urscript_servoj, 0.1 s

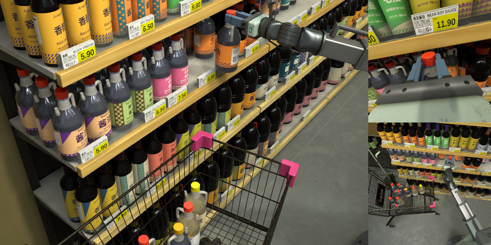R joints -81 104 114 112 107 39 68, 312 850 1179, 71 70 1, 70 -71 0, 32. Camera -976 1123 1708, 80 -7 -60, -8 -100 0
servoj([-1.4183, 1.8177, 0.114, 0.112, 1.8741, 0.6742, 1.1795])
rq_move(169)

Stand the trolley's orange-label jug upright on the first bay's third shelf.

servoj([-1.3998, 1.8126, 0.123, 0.121, 1.8726, 0.6542, 1.1874])
rq_move(254)
